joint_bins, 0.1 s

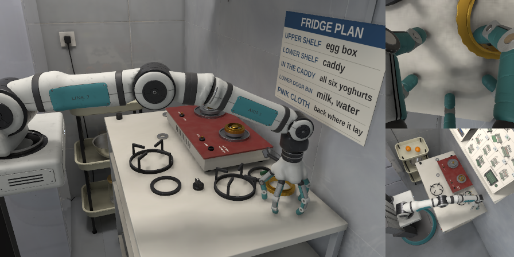R joints 13 76 37 0 67 28, 782 -166 16, 0 0 -100, 76 -65 0, 100, tips 0 -58 147, 56 -18 147, 34 47 147, -34 47 147, -55 -18 147. Torso joints 697. Base. Camera 239 -820 626, 31 85 -42, 94 -33 2

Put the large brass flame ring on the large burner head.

130 126 132 128 126 126 162 128 128 128 128 128 128 128 128 128 128 128 128 128 128 128 128 128 128 128
